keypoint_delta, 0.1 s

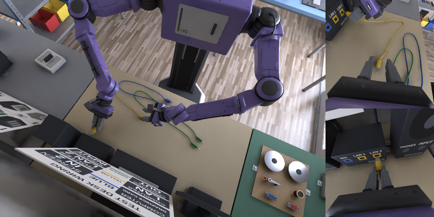R -258 828 254, -31 68 -66, -91 -1 42, 13. L -38 811 313, -69 68 24, 32 0 95, 36. Base. Camera 869, 6 92 39, 100 -6 0

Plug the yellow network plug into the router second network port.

R498499493488500506511500495 L500500500 B500500500
